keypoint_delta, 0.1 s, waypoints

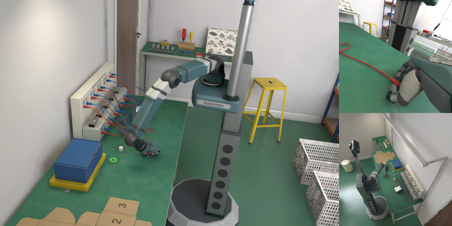R -30 1028 1426, -9 90 43, 97 0 22, 11, tips 18 28 106, 18 66 108, 6 44 75. Base. Camera 1824, 4 47 88, 100 -8 0

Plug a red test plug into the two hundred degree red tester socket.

R502501501491501496500502499t500500500i500499500m499500500 B500500500
